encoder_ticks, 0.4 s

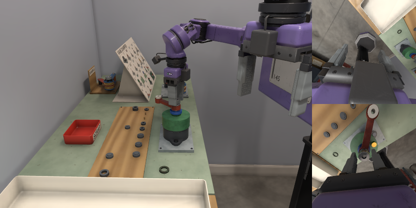R joints 98 49 88 115 -47 -112 -40, 442 -153 154, 0 0 -100, -61 -79 0, 45. L joints 151 68 61 118 72 135 -159, 374 282 332, 0 0 -100, 38 -92 0, 94. Torso joints 776. Base. Camera 616 648 500, -11 -91 -41, -99 14 -3
3159,2608,3052,3359,1512,776,1598,45,3770,2818,2747,3387,2873,3579,243,94,776,0,0,2048

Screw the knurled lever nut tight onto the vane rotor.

3032,2602,3189,3361,1513,665,887,45,3769,2818,2747,3388,2873,3578,243,94,777,0,0,2048
